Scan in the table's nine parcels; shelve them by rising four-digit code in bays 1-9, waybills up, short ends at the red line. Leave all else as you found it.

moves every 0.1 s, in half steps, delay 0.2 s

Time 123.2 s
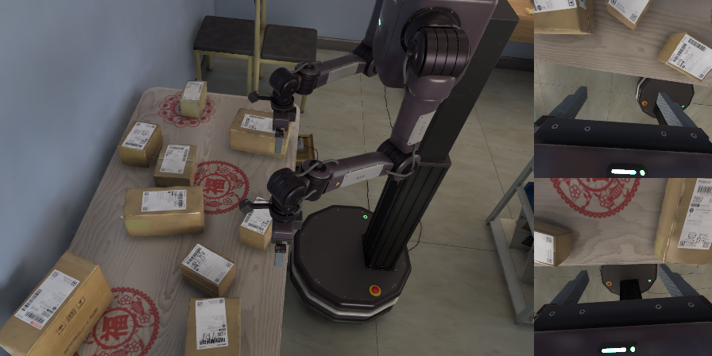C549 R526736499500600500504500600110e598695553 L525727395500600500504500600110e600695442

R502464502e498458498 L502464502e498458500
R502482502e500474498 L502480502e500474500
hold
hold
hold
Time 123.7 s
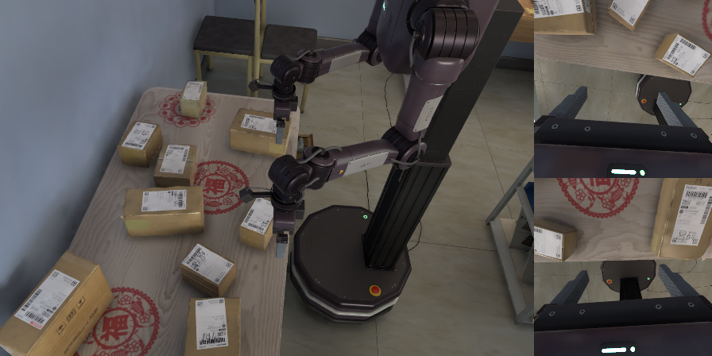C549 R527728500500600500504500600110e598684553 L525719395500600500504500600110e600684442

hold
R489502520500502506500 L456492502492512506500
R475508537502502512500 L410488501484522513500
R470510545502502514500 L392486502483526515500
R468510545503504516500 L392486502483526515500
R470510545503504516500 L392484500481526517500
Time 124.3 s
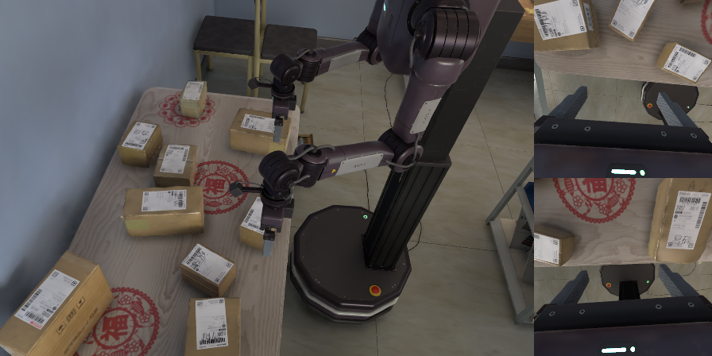C549 R524729503496600501505499600110e598684556 L515718395495600495512506599110e596684439

R472510543500502514500 L394484500481526517500
R473510543500502514500 L394482502483526517500
R473510543502504514500 L392482502483526517500
R470510545503504516500 L392484502483526517500
R471508541502502514500 L400484504483526517500
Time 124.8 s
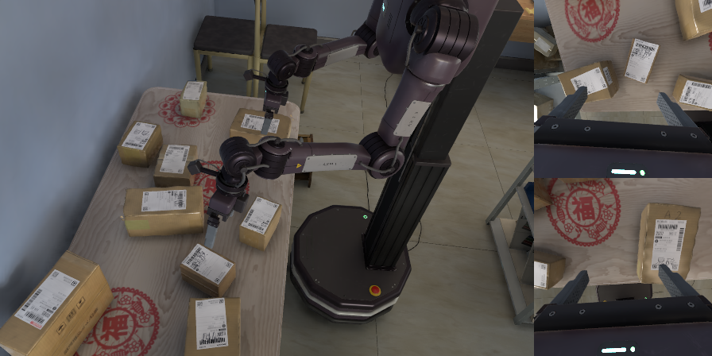C549 R515732515483598503507498600110e599684565 L485714395479596481534525591110e582681430

R485504527502502508500 L440488502490516510500
L482494503
L502496502
hold
hold
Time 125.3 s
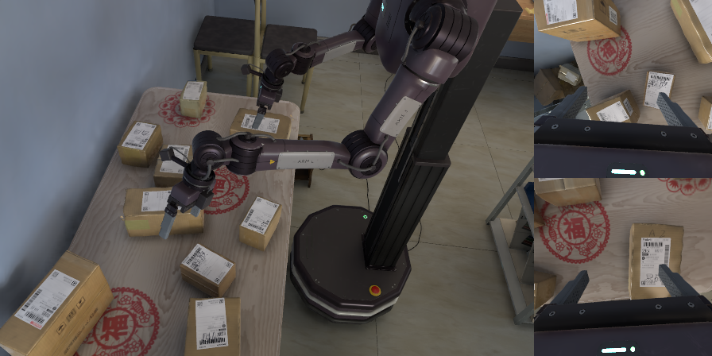C549 R509734523474596506510497599110e599683571 L464712395467591475545538581110e572676425

hold
L500498504
R502500504 L502496506
hold
hold
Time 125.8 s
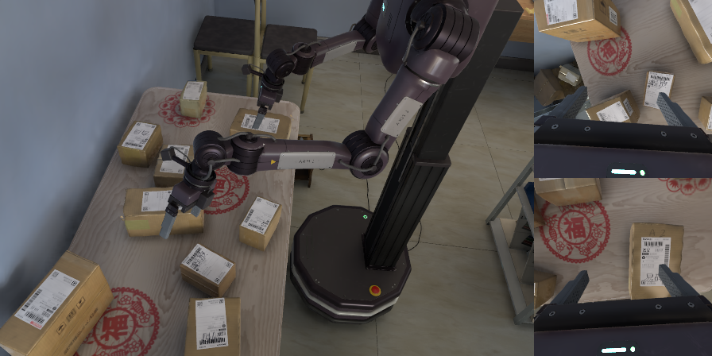C549 R509734523474596506510497599110e599683571 L465712395466591476545538581110e572676425

hold
hold
B502502500
B510507500
B520514500
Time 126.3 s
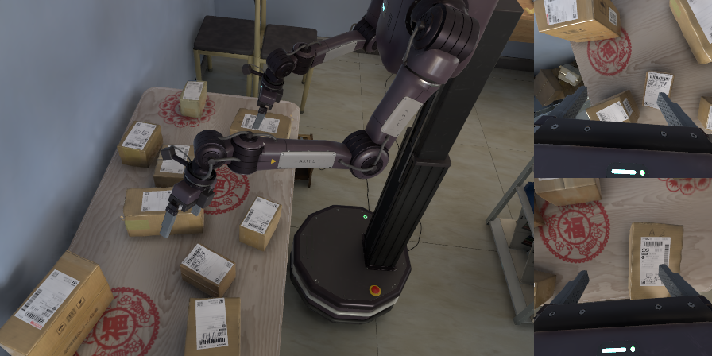C549 R509734523474596506510497599110e599683571 L465712396466591476545538581110e572676425

B529522500
R494502494500500500500 L492508492500500500500 B537528500
L496504492 B542531500
B544532500
L506496502 B543532500
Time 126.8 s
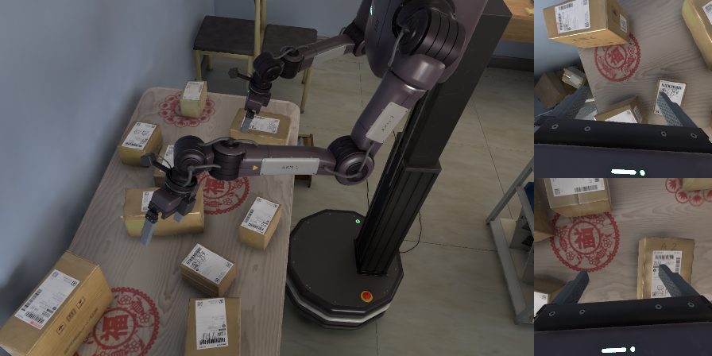C549 R497734515473596505510497599110e586683562 L452711388466591475545539580110e559676417

B540530500
B534525500
B526520500
B517513500
B508505500
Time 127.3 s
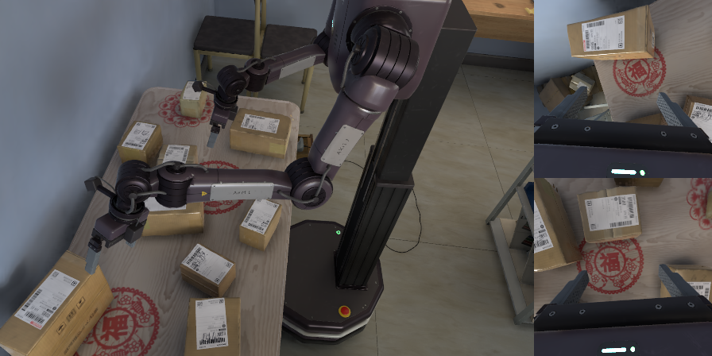C549 R473734498473596506510497599110e564683547 L428712371466591475545539581110e537676401

hold
hold
hold
hold
hold
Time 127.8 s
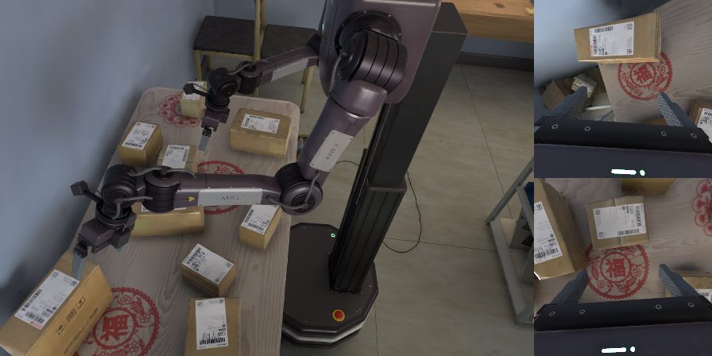C549 R469734496473596505510497599110e559683544 L425711369465591475545539580110e532677398

hold
hold
hold
hold
R472480505 L470480509
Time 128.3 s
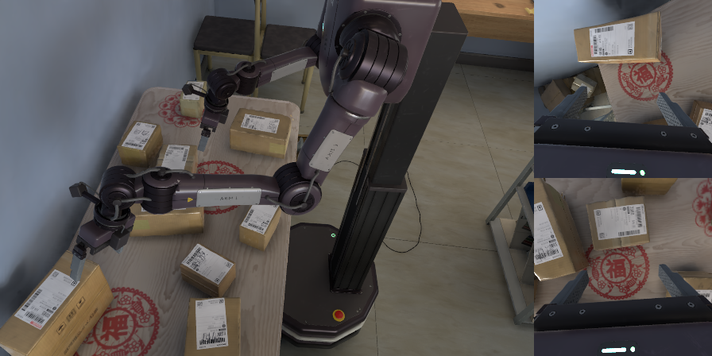C549 R468734495473596506510497599110e559683544 L424712368466591475545539581110e532676398

R440464508 L436466514
R428458509 L422460515
R436462508 L430464514
R464474507 L462472511
L494486506
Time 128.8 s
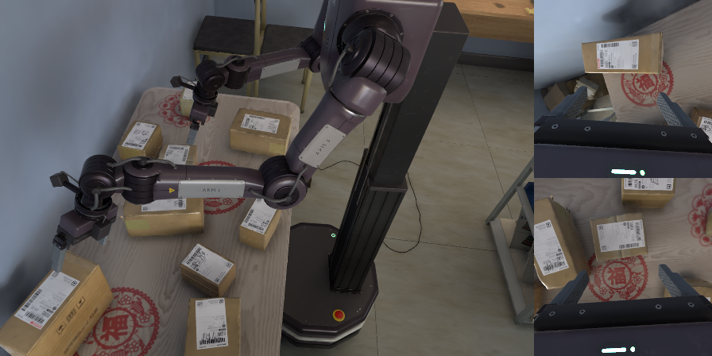C549 R458728497473596505510497599110e552683538 L413706370466591475545539580110e521670397

R506496504
hold
hold
hold
R498500502
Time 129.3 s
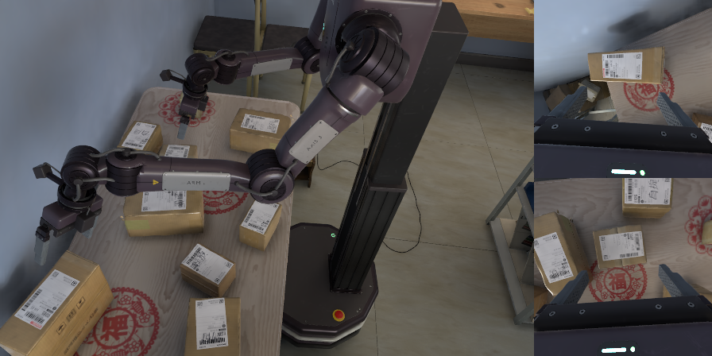C549 R454725497473596505510497599110e548683536 L408703371466591475545539580110e516667397

R500500502 L500498502
hold
hold
R481498515500500498500 L550504500500494498500
R459500527500500496500 L596514499502490496500
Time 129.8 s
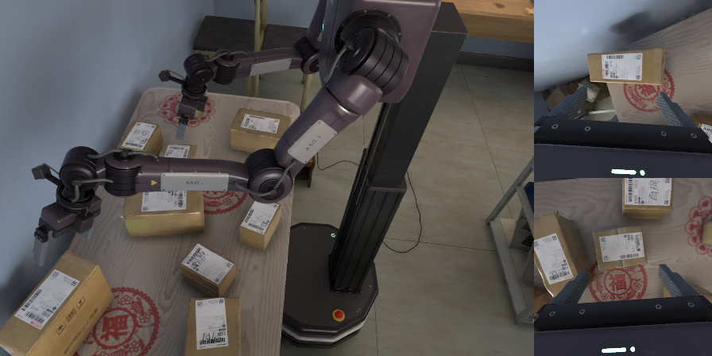C549 R453725497473596505510497599110e548683536 L407703371466591475545539580110e516667397

R453498530500500496500 L612518498502488498500
R455498532500500496500 L610514498502486498500
R453498532500500496500 L612516500502486496500
R451498532502500496500 L612516500502486496500
R451498532 L610518498502486496500
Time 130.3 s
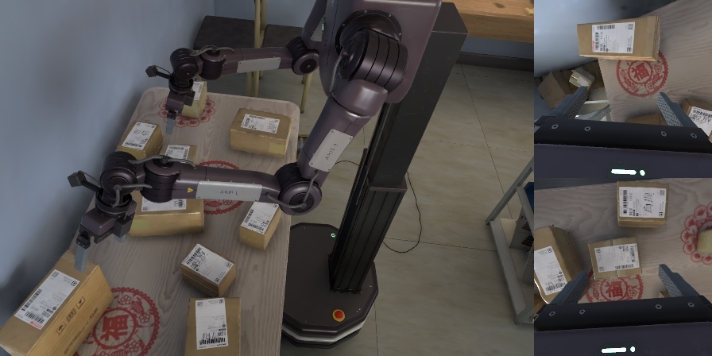C549 R443725503477597506510497599110e541681532 L429707371470592474538537585110e534677397

R453498532500500498500 L610518498502486494500
R455498532500500496500 L612516498502486494500
R453498532500500496500 L612516498502486496500
R453498532500500496500 L612516498502488496500
R453498532502500496500 L612516498502488496500
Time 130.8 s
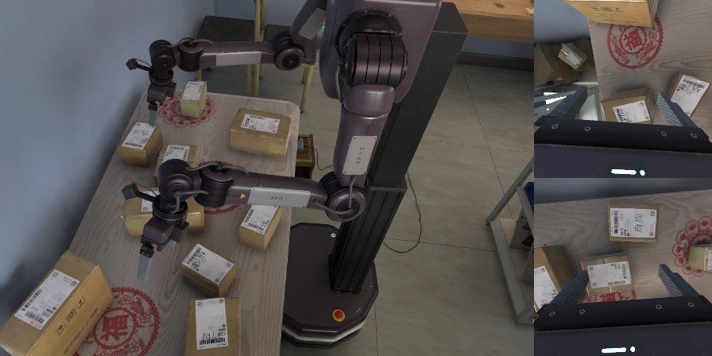C549 R430725511480598506510496599110e528675529 L456711370476593472529535589110e559682399

R453498532 L612516498502486496500
R457498530500500498500 L604516498502486496500
R475498519 L564510500
L522502501
hold
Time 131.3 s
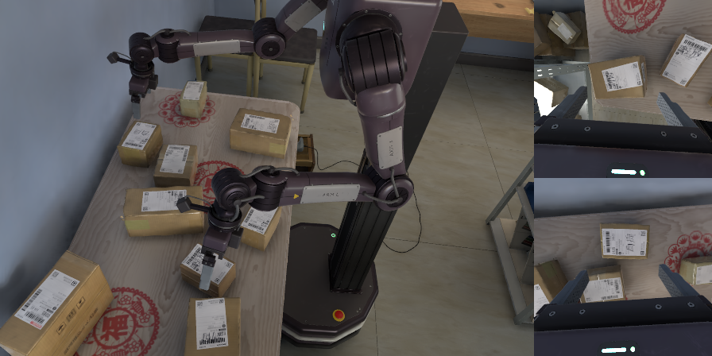C549 R416726520485599507509495599110e514665529 L489716369483594471518532593110e585680407

hold
hold
hold
R506498504 L504496502
R508496504 L506496500
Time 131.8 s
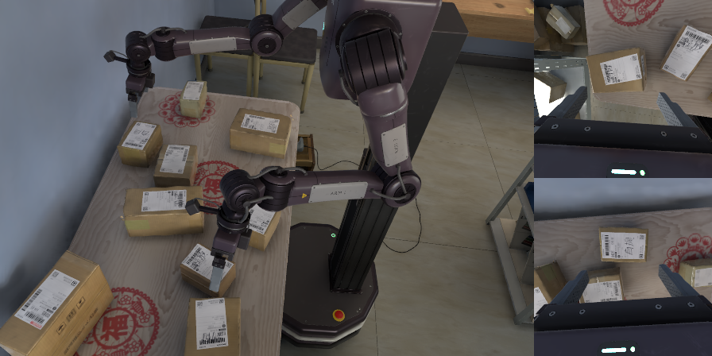C549 R414726520485599507509495599110e513664529 L491717369483594471518532593110e587679407

R506496502
hold
hold
R527498541502506500500 L499504526504498500500
R553498580504510502500 L496510550508498500500
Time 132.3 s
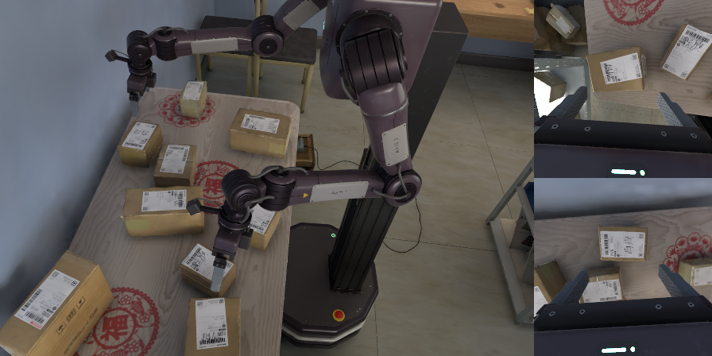C549 R415725521484599507509495599110e514665529 L492716369483594471518532593110e587679408

R563500598504510502500 L496510560508500500500
R563498598504510502500 L494510560508500502500
R561498594504510500500 L492512556508500502500
R559498592504510500500 L492514556510500500500
R559498592504510502500 L492514554510500500500
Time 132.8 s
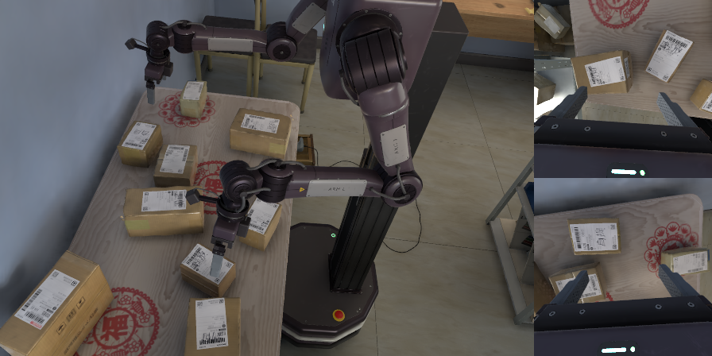C549 R427725540484598511517492598110e527674537 L490719380484596477517526595110e588679407

R561500592504510502500 L492514554508500500500
R561500594506510500500 L494512556508500502500
R559498592506510500500 L494512556510500502500
R559498592504512502500 L494514556510498500500
R557498586504510502500 L494512552508498500500
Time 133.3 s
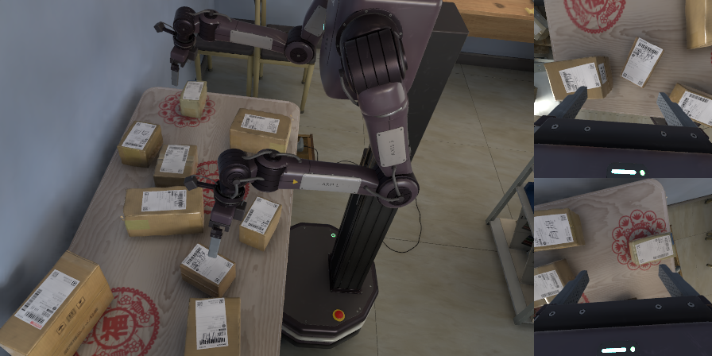C549 R443725566484597516526488596110e542680544 L487723396483597484517518597110e587679407

R536498551504506500500 L497506530
R513498516 L500502508
hold
hold
hold
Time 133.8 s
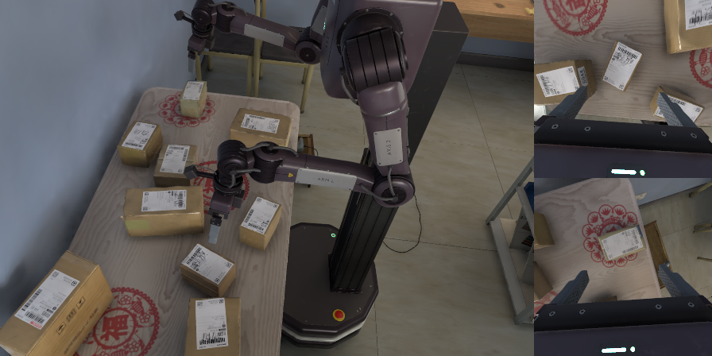C549 R454725583485597520533486593110e549681547 L486725406484598489516513598110e585680407

L502498500
R502498498
L502498498
R500498498
hold
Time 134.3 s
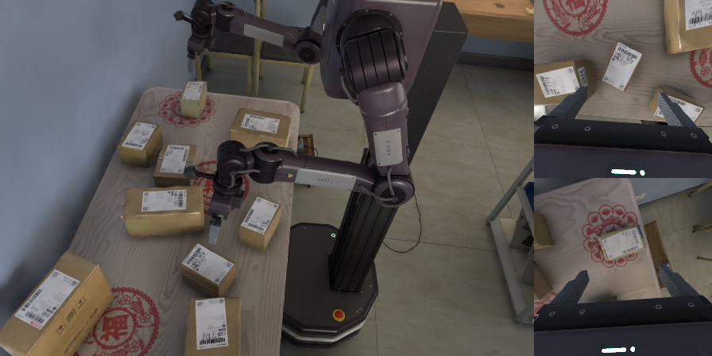C549 R454725583485597521533485593110e549681547 L486725406484598490516513598110e585680407

hold
hold
R539496475498500500500 L521498519504500500500
R574494449 L541498539506498500500
R588494439498500498500 L552498546506498500500
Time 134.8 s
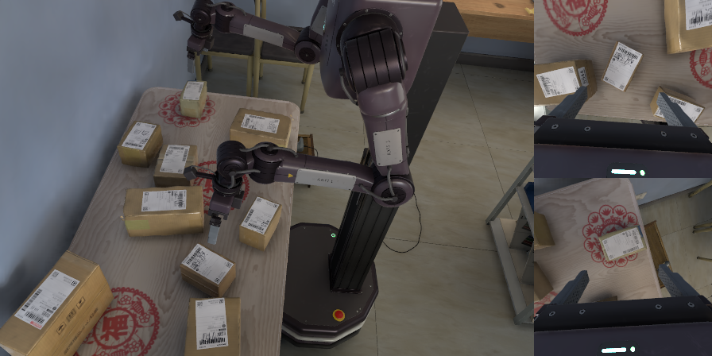C549 R455725582485597520533486593110e549681547 L486725406484598490516513598110e585680408

R588494439 L550498546506498498500
R584496439498500498500 L546498546508498498500
R580498441 L544498546508498498500
R580498441496500496500 L544498546506498498500
R584498443 L546498546506498498500
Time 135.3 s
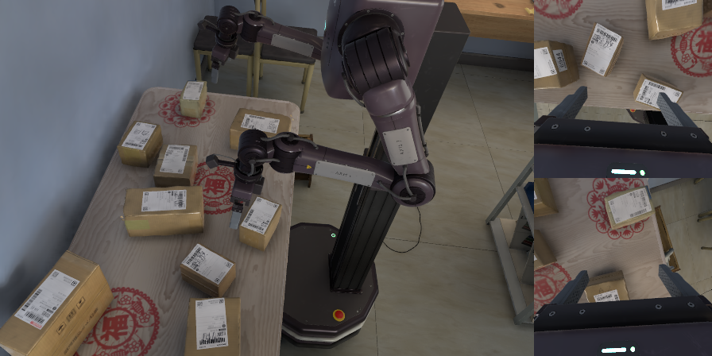C549 R478723566486597519533487594110e571684539 L499725419485599496514506599110e595675405

R584496441498502498500 L548498546506498500500
R584494441498502498500 L548498546508498500500
R584496441496500498500 L548498546508498498500
R584498443e579454519 L546496548506498498500
R582496443498500498500e572446542 L546498548506498498500
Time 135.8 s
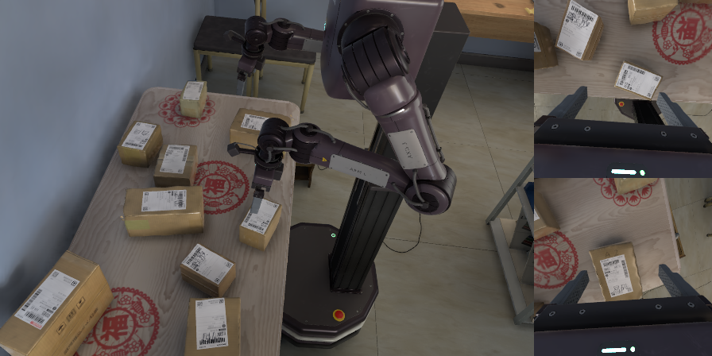C549 R501722549488598517533488594110e595678538 L512725432486599502512500599110e600669395

R576496445498500496500e558444558 L542498545506498498500
R547498466e531464539 L525498527
R516500489e510490510 L508498510502500500500
Re504502494
hold
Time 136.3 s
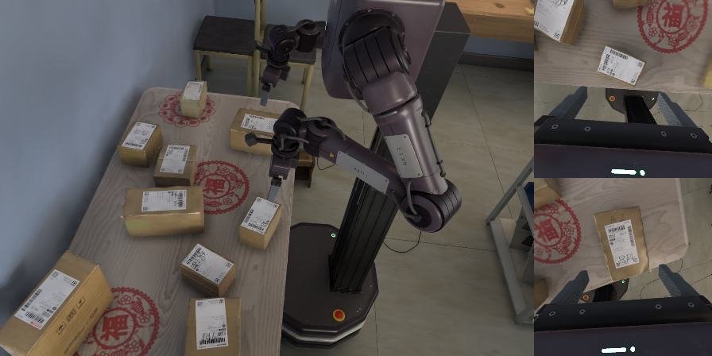C549 R518721537489598515533489594110e612664550 L521724442488599505510496599110e596665382

hold
R502500500
L478500503500500502500
L436498506500498504500
L406496509498496506500
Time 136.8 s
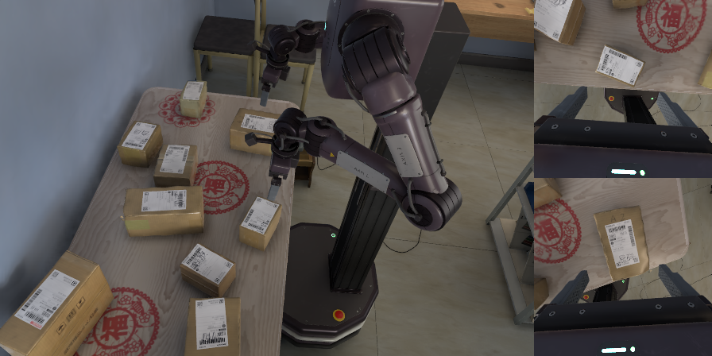C549 R518722537489598515533489594110e612665549 L521724443488599506510496599110e596665382

L396494512498494506500
L394494512498494506500
L398494510498496506500
L400494510498496508500
L400494510498494508500
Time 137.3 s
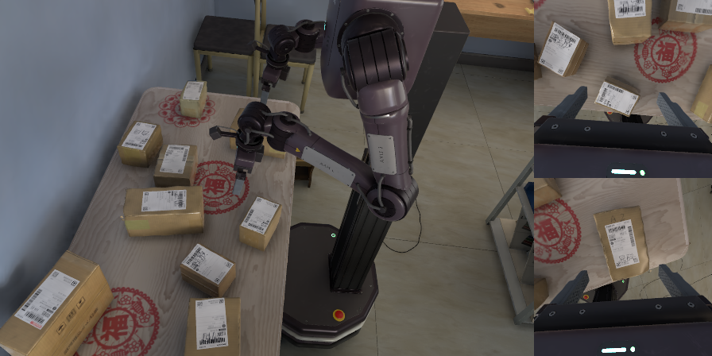C549 R518722537490598515533489594110e612665549 L494723446482598504506498600110e583678397

L400494510498494508500
L400494510500496508500
L400494510500496506500
L400494512498494506500
L424494509498496506500
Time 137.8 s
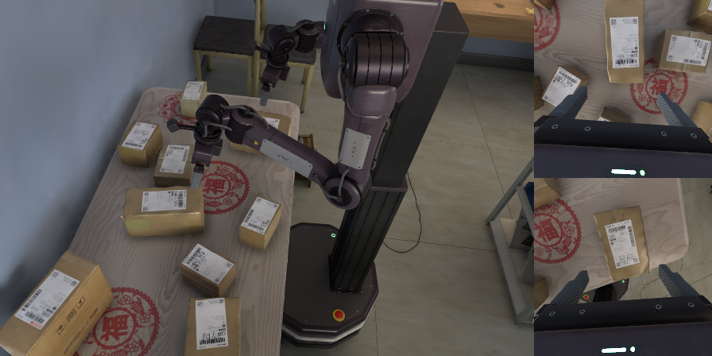C549 R518722537490598515533489594110e612665549 L466722449476597501501499600110e561684408

L468496503
L498498498
hold
L504498498500500502500
E493499
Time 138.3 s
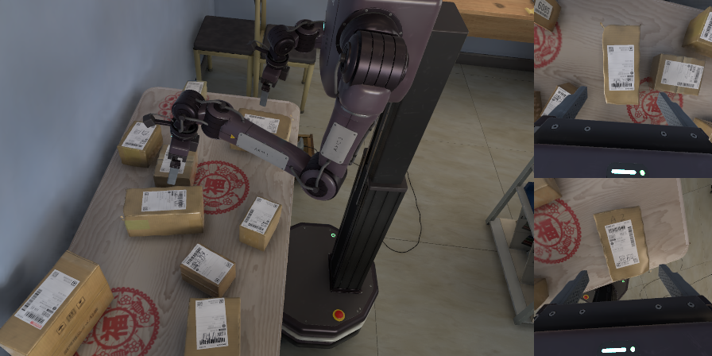C549 R518722537490598515533489594110e612664549 L453721450474596500499500600110e548684413

E475495
E447488
E417481
E388475
E365471
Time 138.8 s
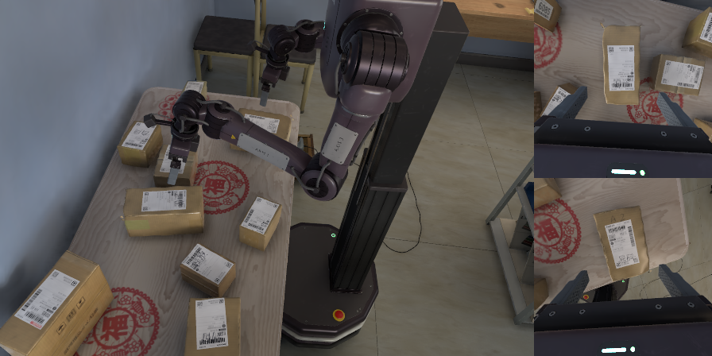C549 R518722537490598515533489594110e612664549 L452721450473596500499500600110e548684413

E350467
E344466
E347466
E358469
E378473
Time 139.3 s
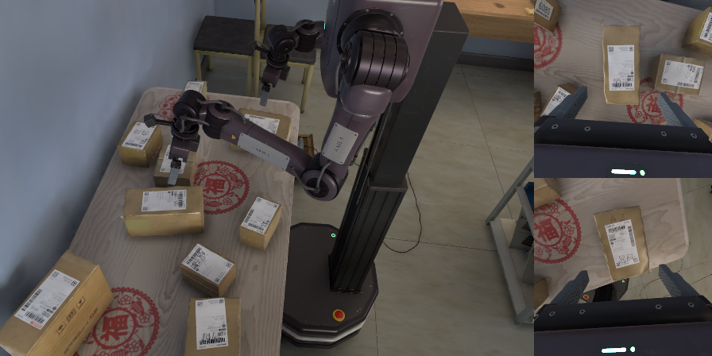C549 R518722537490598515533489594110e612664549 L453721450473596500499500600110e548684413

E405479
E437486
hold
hold
hold
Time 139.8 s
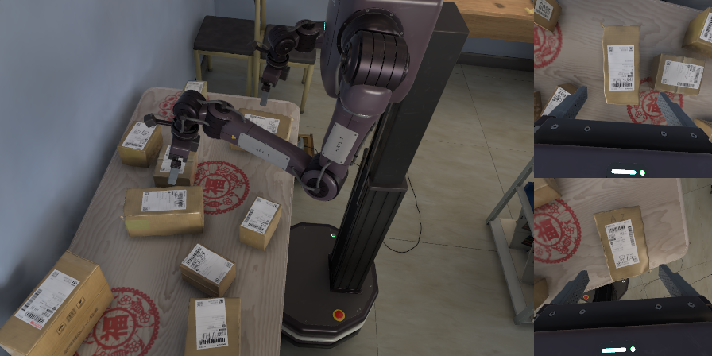C549 R518722537490598515533489594110e612664549 L453721450473596500499500600110e548684413

hold
hold
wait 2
R497518524500514504490 L540506489500502502500
R490538548502528508500 L579512479500502504500
R492544556502534508500 L595512475502504504500
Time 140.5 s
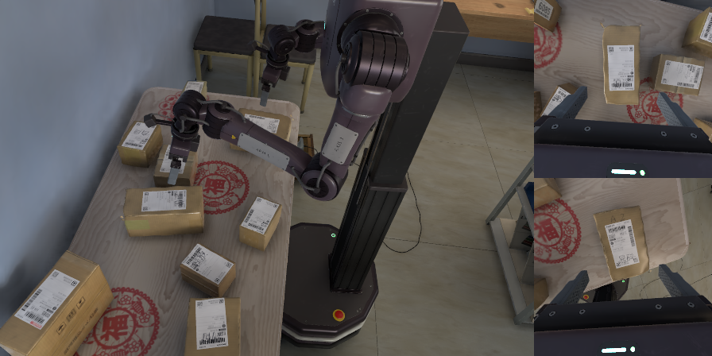C549 R518722538489598515534490593110e612664549 L453721450473596500499500600110e548684413

R492542556502534508500 L593512477502504504500
R490542556504532508500 L591514479500504504500
R488542556504532508500 L589516479500504504500
R488544558502534508500 L589516479500504502500
R490544556502534508500 L591514479500504502500
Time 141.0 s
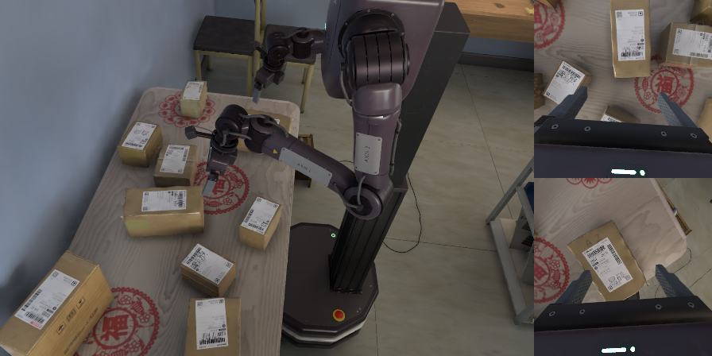C549 R515735554488597520562491578100e611666546 L479725444469595502503499600110e571682400

R492542556504532508500 L591514477500504504500e562452436
R492542556504532510500 L591514477500504504500
R492542556504532508500 L591514479500504504500
R490542556502532508500 L591514479500504504500
R490542556502532508500 L589514477500504504500
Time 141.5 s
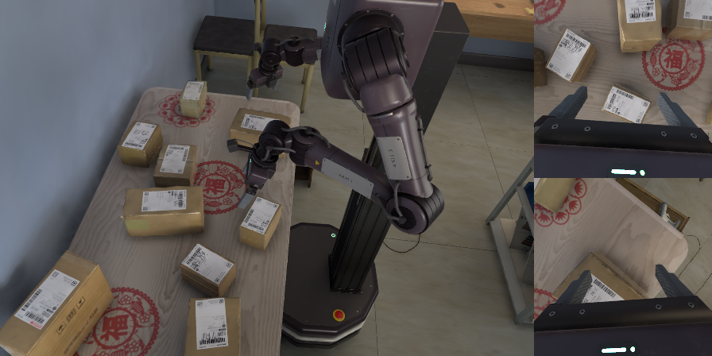C549 R512747569488596526584496554100e605671542 L503729438466594503507499600110e590670383

R492540550502530508500 L583514479500504504500
R495522532502518504500 L550508488
R500506510502506502500 L518502495
hold
R500500500
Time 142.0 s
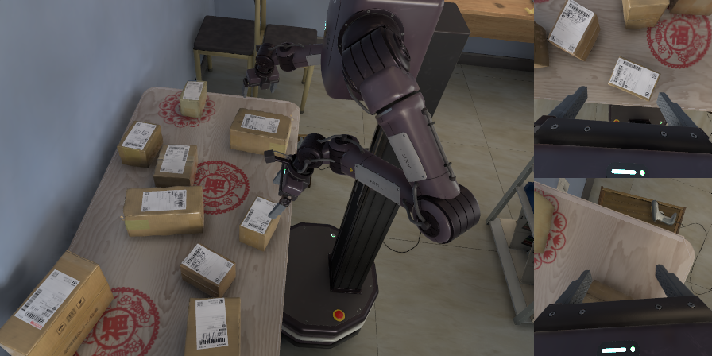C549 R509756581489595530594500533100e597677539 L522732434463593504510499599110e595654368

hold
hold
L500502500
R500500500
hold
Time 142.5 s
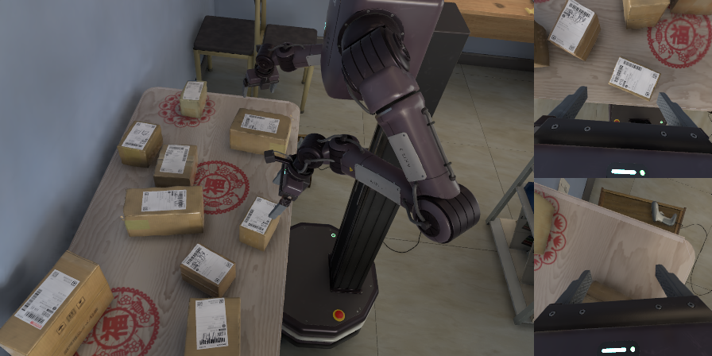C549 R509757581489595531595500533100e597676540 L522732433463593504510500600110e595654367

L500500500
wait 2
B499498500
B496492500
B492483501
B489473501
